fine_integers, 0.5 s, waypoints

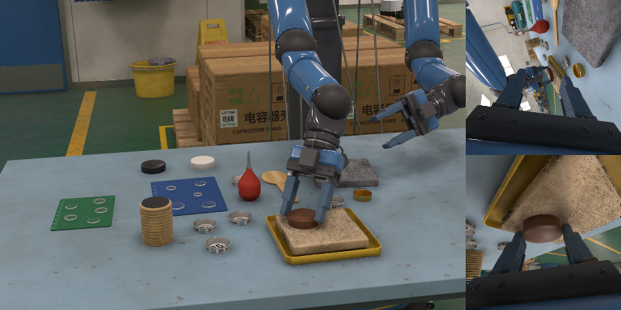R 732 -431 849, 37 -44 -82, 76 65 -1, 59. L 548 -152 922, 13 -95 -27, 36 30 -88, 55. Base. Camera 1783 -916 1372, -90 30 -33, 33 94 -3
73165,-43147,84947,10643,23319,-3448,5894,54805,-15225,92161,3071,22567,-16596,5511,0,0,0

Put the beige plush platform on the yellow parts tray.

73165,-43106,84478,10529,23344,-3387,8494,54770,-15229,92168,3080,22505,-16621,5511,-27,-49,0
